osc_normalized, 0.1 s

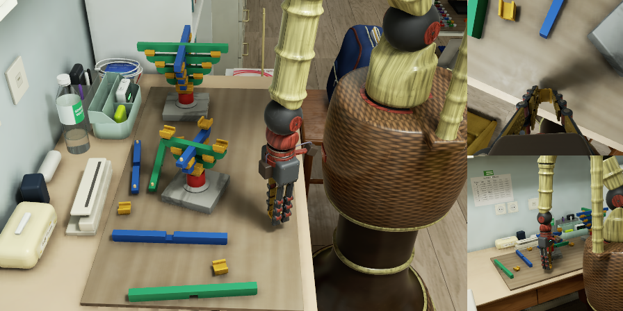R 355 225 61, 1 0 -100, 41 -91 0, 29. Camera 493 1158 955, -3 -79 -61, -100 4 0

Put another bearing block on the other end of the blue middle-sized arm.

[0.103, 0.043, 0.086, -0.001, 0.002, 0.066, 0.98]
